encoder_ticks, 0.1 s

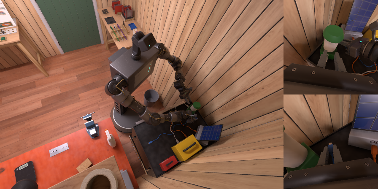R joints 61 -6 -89 50 -10 -21 -106, 697 167 50, 63 57 -53, 67 -74 0, 16. L joints 25 41 -45 126 -15 -74 -108, 557 235 124, 82 -3 -57, -3 -100 1, 24. Torso joints 920. Base. Camera 470 -560 1280, -23 42 -88, 77 63 9
2743,1980,1038,2619,1929,1809,836,16,2334,2520,1542,3477,1875,1209,817,24,920,0,0,2048

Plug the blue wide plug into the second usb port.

2749,2044,1071,2795,1917,1609,894,0,2334,2520,1543,3476,1873,1209,818,24,920,0,0,2048
